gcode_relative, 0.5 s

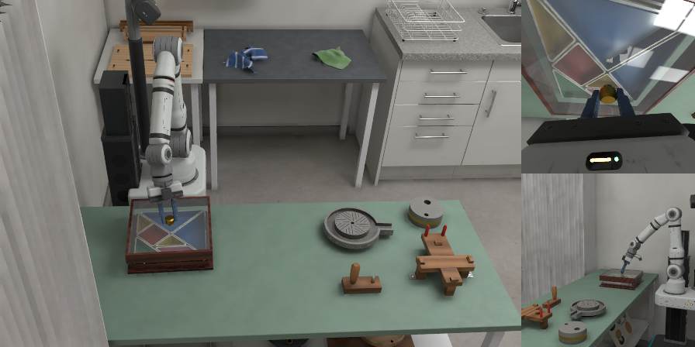R 55 -408 110, 12 -41 -90, 96 29 0, 31. Base. Camera 211 -1860 1419, 8 79 -61, 100 -7 3

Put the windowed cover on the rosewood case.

G91 G1 X0.7 Y0.0 Z-12.8 A0.1 B0.0 C-0.5 S1.1
